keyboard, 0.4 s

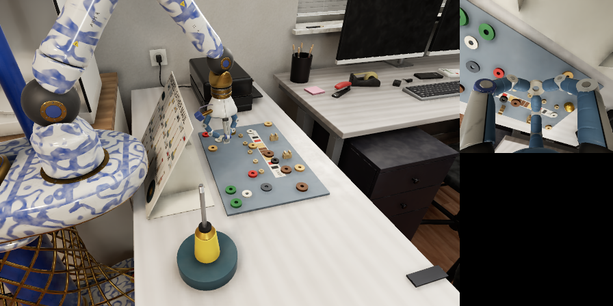R -26 494 789, 1 100 0, -27 0 96, 23, tips 0 -20 132, 17 9 132, -17 9 132. Base. Camera 607, -1 57 82, 100 1 0

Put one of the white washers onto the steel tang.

> d21 r65 s65 e8 x15
